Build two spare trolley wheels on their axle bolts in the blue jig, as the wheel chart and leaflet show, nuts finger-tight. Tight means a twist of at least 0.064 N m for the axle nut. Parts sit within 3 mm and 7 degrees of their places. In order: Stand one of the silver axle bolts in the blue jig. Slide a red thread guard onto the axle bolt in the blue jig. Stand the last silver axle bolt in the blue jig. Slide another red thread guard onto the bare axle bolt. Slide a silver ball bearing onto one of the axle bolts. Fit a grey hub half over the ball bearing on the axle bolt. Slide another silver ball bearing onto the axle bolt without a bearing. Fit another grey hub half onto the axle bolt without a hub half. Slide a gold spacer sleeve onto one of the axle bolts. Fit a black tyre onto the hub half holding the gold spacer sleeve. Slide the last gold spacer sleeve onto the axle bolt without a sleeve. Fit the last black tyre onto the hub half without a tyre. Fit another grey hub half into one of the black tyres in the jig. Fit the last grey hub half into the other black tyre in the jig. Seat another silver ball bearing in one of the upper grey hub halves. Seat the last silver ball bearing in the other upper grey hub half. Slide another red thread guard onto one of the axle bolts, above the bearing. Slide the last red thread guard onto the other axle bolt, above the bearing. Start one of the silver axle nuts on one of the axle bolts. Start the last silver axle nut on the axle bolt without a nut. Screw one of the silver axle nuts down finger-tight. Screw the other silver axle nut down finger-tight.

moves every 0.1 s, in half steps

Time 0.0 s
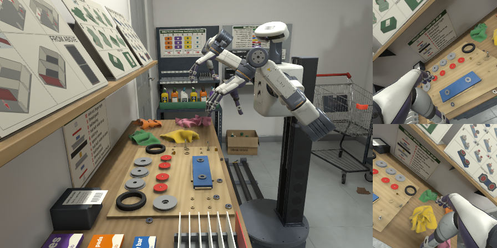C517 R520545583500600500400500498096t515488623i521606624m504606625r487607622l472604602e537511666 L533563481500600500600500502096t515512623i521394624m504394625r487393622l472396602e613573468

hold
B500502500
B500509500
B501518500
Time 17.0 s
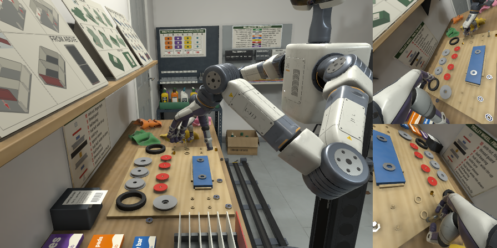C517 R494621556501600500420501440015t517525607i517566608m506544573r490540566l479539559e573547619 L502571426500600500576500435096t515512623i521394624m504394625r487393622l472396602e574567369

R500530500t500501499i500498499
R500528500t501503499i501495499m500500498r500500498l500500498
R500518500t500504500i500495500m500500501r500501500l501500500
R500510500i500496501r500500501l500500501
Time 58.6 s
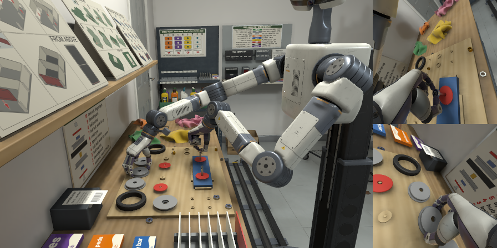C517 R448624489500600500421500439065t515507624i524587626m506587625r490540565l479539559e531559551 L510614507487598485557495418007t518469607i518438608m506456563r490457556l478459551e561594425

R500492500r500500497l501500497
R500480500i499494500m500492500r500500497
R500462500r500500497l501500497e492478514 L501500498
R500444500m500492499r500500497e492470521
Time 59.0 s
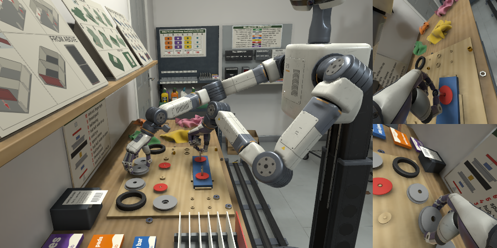C517 R447620489500600500421500439065t515508625i523587626m506587626r490540561l479539555e531557553 L510614507487598484557495418007t518469607i518438608m506456563r490457556l478459551e562594424

R500430500e491464523
R502430501r500501497l500500498e492468521
R500438500e494470517
R499454502
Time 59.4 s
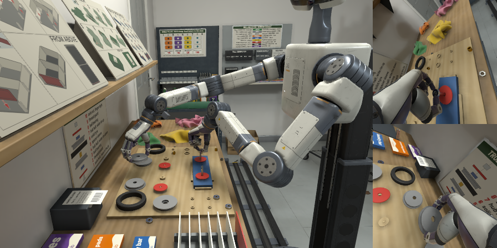C517 R448607490500600500421500439065t515507625i523586626m506587625r490541558l479539553e529551557 L510614507487598484557495418007t518469607i518438608m506456563r490457556l478459551e562594424

R500474500i500495500m500493499r500501498l500501499
hold
R500496500
Rr499501499l500501499
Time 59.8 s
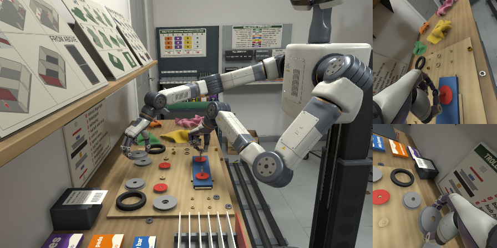C517 R447605489500600500421500439065t515507625i524586626m506587625r490541557l479540552e529549557 L510614507487598484557495418007t518469607i518438608m506456563r490457556l478459551e562594424

hold
hold
hold
L500508500
L500518500
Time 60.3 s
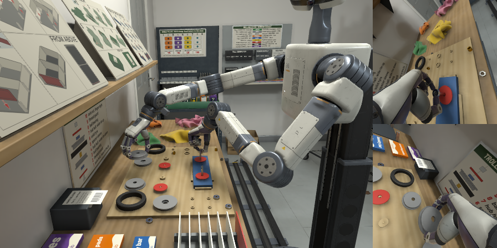C517 R447605490500600500421500439065t515507625i524586626m506587625r490542556l478541551e529549557 L510614507487598485557495418007t518469607i518438608m506456563r490457556l478459551e562594424

L500528500
L500532500
L501542498
L498538499
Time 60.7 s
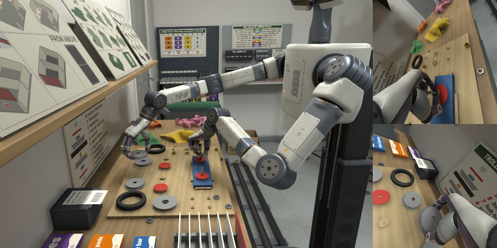C517 R447605490500600500421500439065t515507625i524586626m506587625r490542556l478541551e529549557 L510621507487598485557495418007t517469606i518438607m506455563r490457556l478459551e564596424

L498520499
L500514500t500495498i501505499
L500510500500496500500t499498499i500501500
L499504502502492501500t500501500i500499500
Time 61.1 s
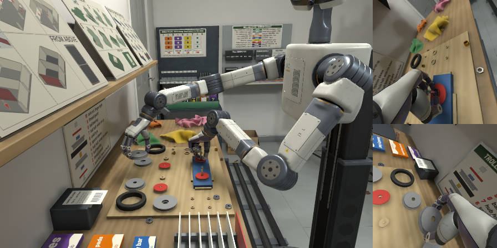C517 R448605489500600500421500439065t515507625i524586626m506587625r490542556l478541551e529549557 L510622507487598485557495418007t518469606i518438608m506455563r490457556l478459551e565596424

L500502500t500504500i500496500
L500498500t500501500i500499500
R500500500 L500486500t500502500i500498500
L500470500t499508500i499492500m500500502r500501502l500501501
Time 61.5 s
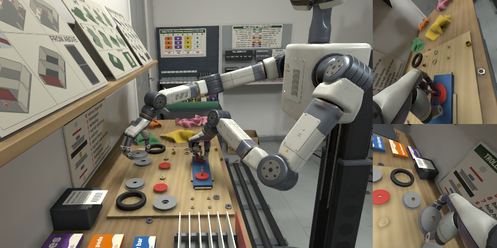C517 R447605490500600500421500439065t515507625i524586626m506587625r490542556l478541551e529549557 L510621507487598485560496420011t517472606i518435608m506455563r490457556l478459551e565597424

L502448497501498498500t497513501i498486500m500501506r500502504l500501503
R503500499 L502430489501496498500t498511501m500500506r500503505l500501503
R510500504 L506426471504494498500m500500506r500501506l501501505
R522500506 L511438448505492496500t501502500m500500505
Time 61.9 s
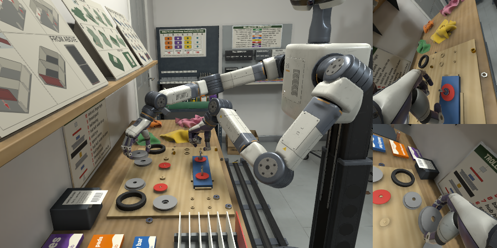C517 R449605490500600500421500439065t515507625i524586626m506587625r490542556l478541551e529549558 L511609503488598486562497422030t515484607i516422608m506456570r490460562l479460556e562594424

R544500513 L518460417505490496500m500501504r500500504l500500503
R564500518 L523478397505490496500m500500503l500500502
R585500526 L527494383505492496500r500500502l500500502
R598498527 L528498378505492496500r500500501
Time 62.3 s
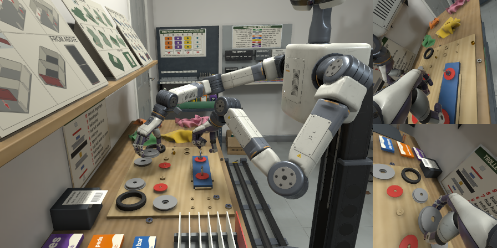C517 R459605493500600500421500439065t515507625i524586626m506587625r490542556l478541551e532551570 L515605486491599489566498425030t516485607i516422608m506456574r490460565l478460558e568595409

R608500531e536502587 L529500377505492496500
R609500532e539500582 L528500378506490494500
R609500532e542502577 L528500378506490494500
R609502532e543504571 L527500376505490496500
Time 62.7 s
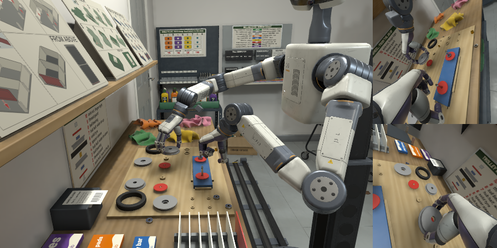C517 R482605500499600500421499439065t515507625i524586626m506587625r490542556l478541551e540552586 L521605460495600493571499430030t516485607i516422608m506456574r490460566l478460559e582592389

R609500532 L529500377505492496500
R608500531 L528500378503492495500
R602500529 L526506385505492496500
R592502526499502497500 L524514393505490496500e591440429
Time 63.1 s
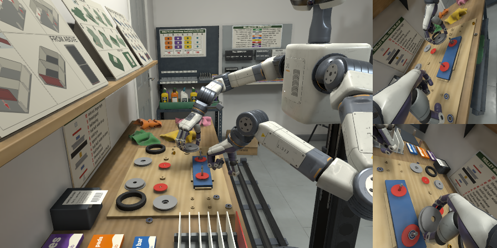C517 R503605505500600500421500439065t515507625i524586626m506587625r490542556l478541551e548553598 L526605437497600496575500434030t516485607i516422608m506456574r490460566l478460559e599582370

R572504521 L519534415505490496500
R550506514 L513550437505492496500
R523506509 L506556464502494497500
R508506502 L502552482502496497500
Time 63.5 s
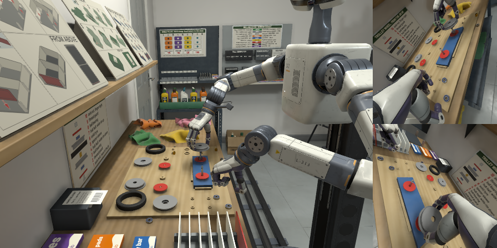C517 R511606508500600500420500440065t515507625i524586626m506587625r490542556l478541551e553554603 L529614426500600499578499438030t516485607i516422608m506456574r490460566l478460559e612576363

L500534496
L500518500
hold
hold
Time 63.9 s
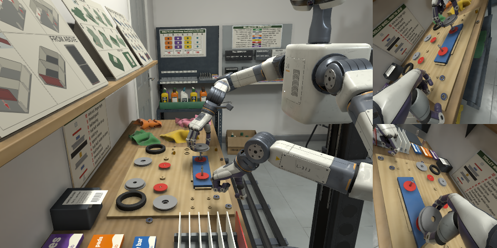C517 R511606508501600500420500440065t515507625i524586626m506587625r490542556l478541551e553554603 L529617426501600499578499438030t516485607i516422608m506456574r490460566l478460559e613577364

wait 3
L501508498t500495499i500504500
L501520498
L503534499i500505500
L502540501t501496500i501504500
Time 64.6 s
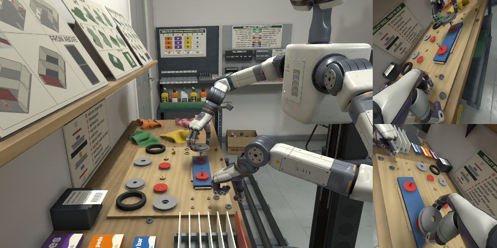C517 R511606508501600500420500440065t515507625i524586626m506587625r490542556l478541551e553554603 L529620426500600499578499438024t516480606i516426608m506456574r490460566l478460559e614578364

L502540501t500501500i500502499
Rt501512499i498494500r500501499l500501500 L502536501t500498500i500503499m500500498r500500498l501500499
L500528500t499502500i500501500m500501500r499500500l501501500
L500524500t500499500i500503500m500500499r500500499
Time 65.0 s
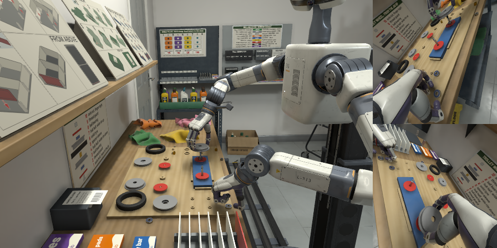C517 R511606508501600500420500440065t515507624i523586626m506587625r490543556l478542551e553554603 L529627426501600499578499438020t516479606i517430607m506456573r490460565l479461559e616580366

L500516500t501492500i501509501m500500501r500500501l500500501
Lt502488500i501507500
Lt501490500
L500502500t500501500
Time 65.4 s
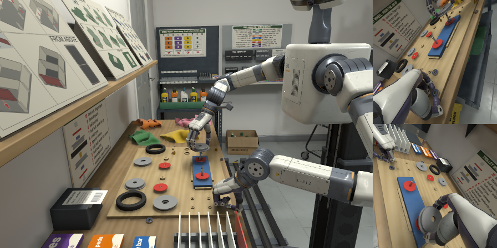C517 R511606508501600500420500440065t515507624i523586626m506587625r490543556l478542551e553554603 L529629426501600499578499438008t517470607i518436608m506456574r490460566l479461559e616580367

Lt500503499i501504499m500500499r500500499l500500499
Lt500501498i501506498m500500497r500500497l500500497
Lt500498498i501505498l501500497
Lt500494498i500506498m500500497r500500497
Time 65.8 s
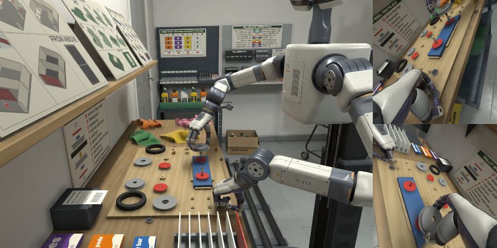C517 R511606508501600500420500440065t515507624i523586626m506587625r490543556l478542551e553554603 L529630426501600499578499438009t517472606i518439607m507456572r490460563l479461557e616581367

Lm500500497r500500497l501499498
L500498500i501506498m500500497l500500498
L500490500m500500497r500500497l500500498
L499478502i501507497m500500497l500500498
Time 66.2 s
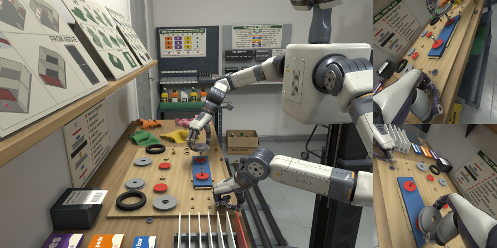C517 R511606508501600500420500440065t515507624i523586626m506587625r490543556l478542551e553554603 L529629426501600499578499438007t518470606i518439608m507456568r490460561l479460555e616580367

L498458503m500500497r500499497l500499498
Rt499512500i500495500m501493499 L496442510
L490430520m500499497r500499498l500499498
L486430531e460512511
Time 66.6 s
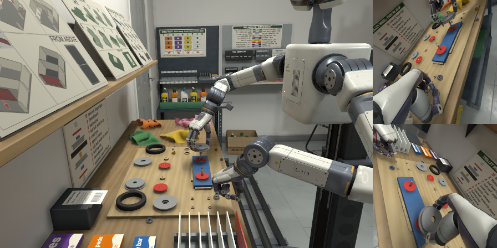C517 R511606508501600500420500440065t514507624i523586626m507587625r490543556l478542551e553554603 L528619428500600499578499438007t518469606i518438608m507456564r490459558l478459552e613578365

L478438547
L472452560500500500500r499499499l500499499
L465468577
L460482588
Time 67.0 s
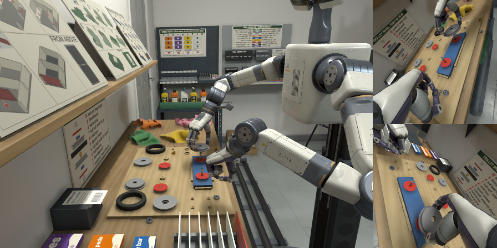C517 R511606508501600500420500440065t514507624i523586626m507587625r490543556l478542551e553554603 L523609439500600499578499438007t518469606i518438608m507455563r490458556l478458551e600585372

L455492597
L452496602
Rt502512500 L454500598
L460500588
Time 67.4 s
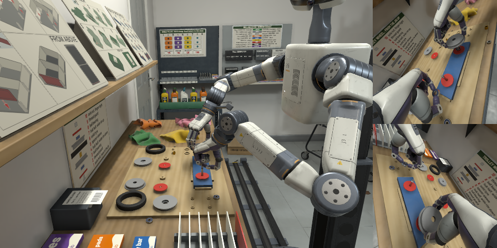C517 R511606508501600500420500440065t514507624i523586626m507587625r490543556l478542551e553554603 L514608457501600499578499438007t518469606i518438608m507455563r490458556l478458551e584593387

L469500570
L478500552
L487500529
L494500513
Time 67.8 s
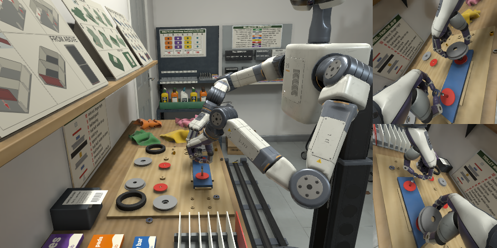C517 R511606508501600500420500440065t515507625i523586626m507587625r490543556l478542551e553554603 L510608468501600499578499438007t518469606i518438608m507455563r490458556l478458551e576595397

hold
L500500500
hold
Lt499498499i502508496r500499499
hold
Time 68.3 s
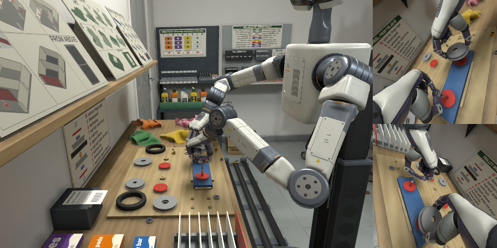C517 R511606508501600500420500440065t515507625i523586626m507587625r490543556l478542551e553554603 L509608469500600499578499438007t518469606i518438608m507455563r490458556l478458551e576595397

hold
L504506500496500502500
L506512501492500505500
L508518502491500506500
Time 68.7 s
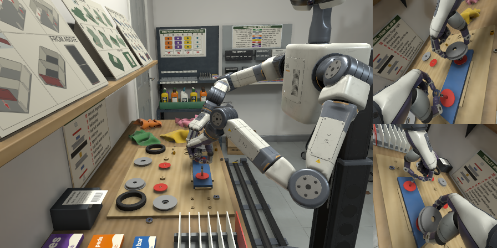C517 R511606508501600500420500440065t515507625i523586626m507587625r490543556l478542551e553554603 L510609469499600497578499438007t518470607i519439608m507455563r490457556l478458551e577595397

Rt500512499m500493499 L508520502491500506500
L504516500
L500510500
L496506500
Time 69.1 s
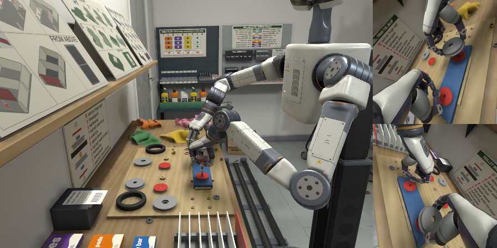C517 R511606508501600500420500440065t515507624i523586626m507587625r490543556l478542551e553554603 L510612469496600493578499438007t518470607i519439608m507455563r490457556l478458551e578596397

L496506500
L498504499
L500504500
hold
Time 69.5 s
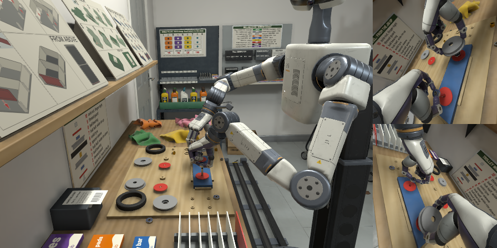C517 R511606508501600500420500440065t515507624i523586626m507587625r490543556l478542551e553554603 L510613469496600493578499438007t518470607i519439608m507455563r490457556l478458551e578596397

L502504501
hold
hold
hold
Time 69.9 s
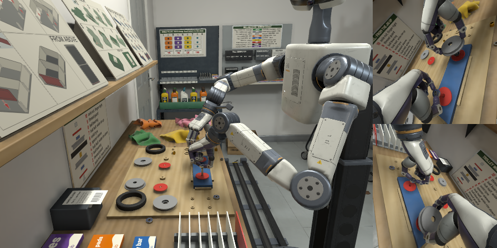C517 R511606508501600500420500440065t515507624i523586626m507587625r490543556l478542551e553554603 L510614469496600493578499438007t518470607i519439608m507455563r490457556l478458551e578596397

R500508500502498501500 L500508500
R501516498 L500516500
R499526497504498498500 L501528498
R498528496506500494500 L501530498
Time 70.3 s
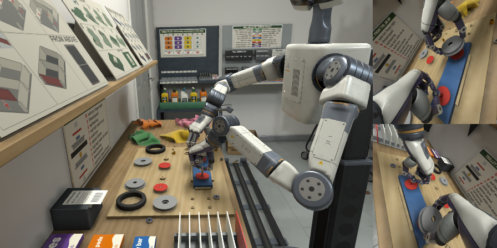C517 R511609508501600501421501439065t515507624i523586626m507587625r490543556l478542551e553555602 L510616469496600493578499438007t518470607i519439608m507455563r490457556l478458551e580596397

R496530495508500491500 L500532500
R496528495508500491500e483500482 L498530499
R495524497507500493500 L500522500
R497518498504500493500 L500512500500498500500t499498499i500506497
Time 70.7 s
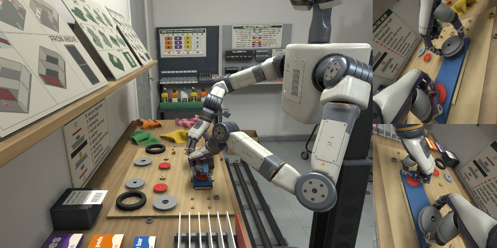C517 R511615507507600506421509439065t515507624i523586626m507587625r490543556l478542551e550556599 L510622469496600493578499438007t518470607i519439608m507455563r490457556l478458551e582598397

R498512499 L500502500502494501500t500499499i500502499
R500508500501500498500 L500500500502492501500t500501500i500499500
R500506500 L502498501t500504501i500497500
L500496500t500506501i500495500
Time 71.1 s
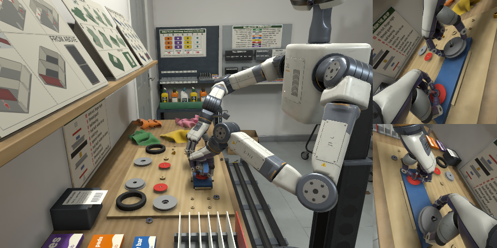C517 R511616507508599507421511439065t515507624i523586626m507587625r490543556l478542551e550556598 L510622469496600494581500441011t518472608i518436608m507455563r490457556l478458551e583598398

R502502501 L500488500t499509501i499490499m500501505r500501504l500502504
R503502502 L497476501t499505499i499493499m500502507l500501503
R505500503 L493458500t499501499m500501507r500502506l501502506
R505500503 L486444501t500499499m500500506l501500503
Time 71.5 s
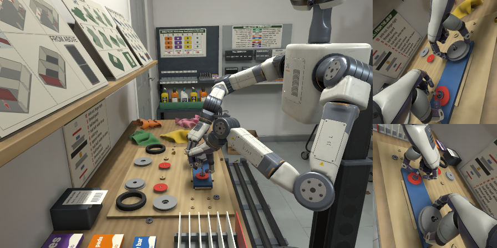C517 R511616507508599507421511439065t515507624i523586626m507587625r490543556l478542551e550556598 L509617469496600494581500441020t517478607i517429607m507457570r490459561l478460556e581597398

R502500504497500505500 L471436498501500498500r500500502l500500503
R502502504492500509500 L454438498m500499503r500500502l500500502
R502502504491500511500 L435450495502502497500r500500502
R503502502491500511500 L419466495r500501503
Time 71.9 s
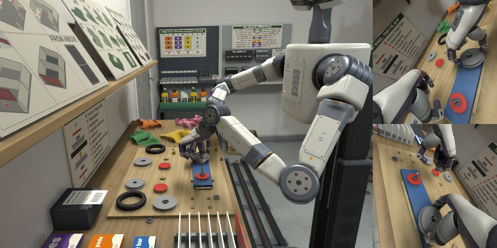C517 R512617508504600503421505439065t515507624i523586626m507587625r490543556l478542551e553557601 L502607468497600495581499441020t517478607i517429607m507456574r490460564l478460558e571593400

R500502500495500509500 L401482493504502498500r500500502l501500501
R498504499 L391492494
L386498491503502499500r500500501
L385500493503502499500l500501501
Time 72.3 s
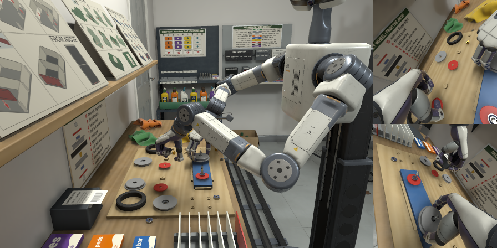C517 R511617507500600501421501439065t515507624i523586626m507587625r490543556l478542551e554559601 L479605467499600496580499439020t517478607i517429607m507456574r490460566l479460559e559587405

L383500492
L385500493502500501500
L389506493502500501500
L398516494503500499500
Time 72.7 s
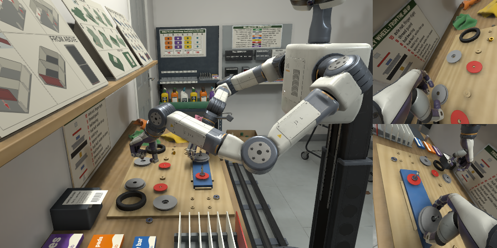C517 R511617507500600501421501439065t515507624i523586626m507587625r490543556l478542551e554559601 L457605466500600498579499439020t517478607i517429607m507456574r490460566l478461560e547578414

L423532495503502499500
L444544496
L469550497
L485546498501500503500
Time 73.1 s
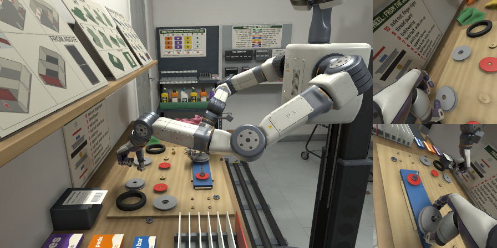C517 R511617507500600501421501439065t515507624i523586626m507587625r490543556l478542551e554559601 L448612465501600499579499438020t517478607i517429607m507456574r490460566l478461560e541571421

L496530500
L498516499
Rt499512500i500495500
L500502500
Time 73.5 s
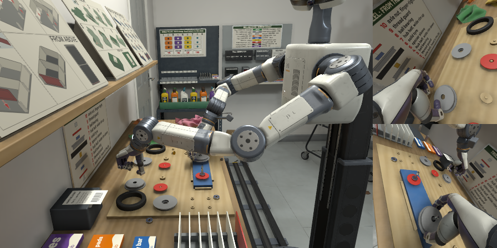C517 R511617507500600501421501439065t514507624i524586626m507587625r490543556l478542551e554559601 L447616465500600500579500438020t517478607i517429607m507456574r490460566l478461560e542572422

hold
hold
Lt500500501i500499503m500501501
Lt501505508i500492511m499500512
Lt502517516i501480517m498491532
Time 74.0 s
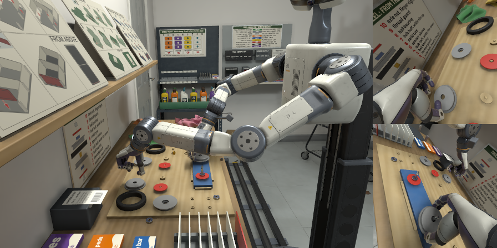C517 R511617507500600501421501439065t514507624i524586626m507587625r490543556l478542551e554559601 L447616465500600500579500438026t518481612i517422616m506457583r490460566l478461560e542572422

Lt499528515i504473513m499462546
Rt501512499m499493499 Lt500527507i505477504m501441535
Lt498517500i506489499m502456516
Lt498508499i503495499m501474502
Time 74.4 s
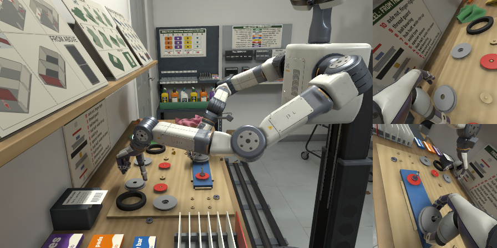C517 R511617507500600501421501439064t514507624i524586626m506587625r490543556l478542551e554559601 L447616465500600500579500438094t517509624i522396624m506404626r490460566l478461560e542572422

Li502498500m500489500
hold
hold
R500502500 L502510501t500495501i500505501m500504499
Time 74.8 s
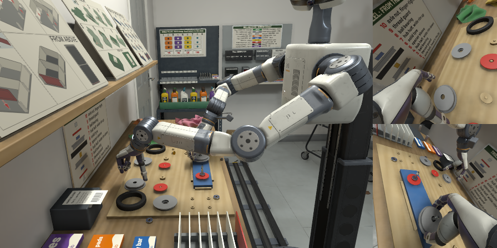C517 R511617507500600501421501439064t514507624i524586626m506587625r490543556l478542551e554559601 L447616465500600500579500438096t515512623i524394624m506394626r490460566l478461560e542572422

L502520501
L502530501i500504501m500505500
R500502500t501509500i500496500m500495499 L500532500501500498500i500501500
R500502500500504500500t500503500i500499500m500498500 L500530500
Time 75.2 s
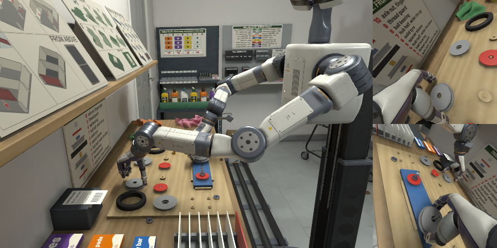C517 R511618507500600501421501439065t515507624i524586626m506587625r490543556l478542551e554559601 L447621465501600500579499438092t516507624i524400625m506400625r490460566l478461560e542573423

R500500500500508500500t500499500i500501500m500501500 L500524500t499493500i500505500m500506500
R500498500t500497500i500503500m500503500 L500516500t499487500i500512500m500512500
R500496500t500495500i500505500m500505500 L501510498t500487500i500512500m500512500
R500486500t500486500i500513500m500513500r500498504l501498502 Lt500494500i500510500m500510500
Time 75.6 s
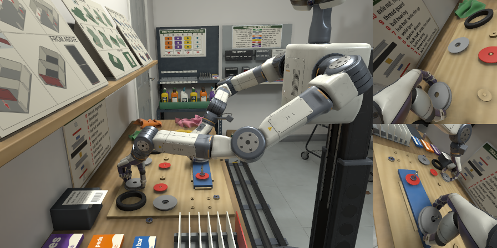C517 R511617507500600501419501442074t515502624i524591626m506592625r490543556l478542551e554559601 L447624465501600500579499438068t515494624i524412625m506412625r490460566l478461560e542574424

R499472502t500488500i500510500m500510500r500499504l500499503 Lt500494500i500502500m500503500r500500499l500500499
R490456508t500493500r500498507l501498506 Lt500490500i500502500m500503500r500500497l501499498
R480446518i500501500 L500500500t501486500i500502500m500504499l501500497
R461448537500498500500t500501500r500500504l500500503 Lt501488500i499504500r500500497l501499497
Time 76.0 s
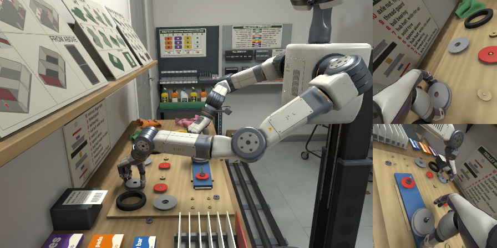C517 R509609510500600501419500442093t515492624i524600626m506600625r490540563l479539557e554556603 L448624465501600500579500438065t515492624i524412625m506412625r490460563l479461557e542574424

R444460553r500500502l500500502 L499498502t500488500i499506500m500508499r500500497
R425478569498498499500r500500502e514458530 L500488500r500500497l501500498
R414492579498498499500 L502474501r500500497l500500498
R408500585r500500501l501500501 L507456500l500500498
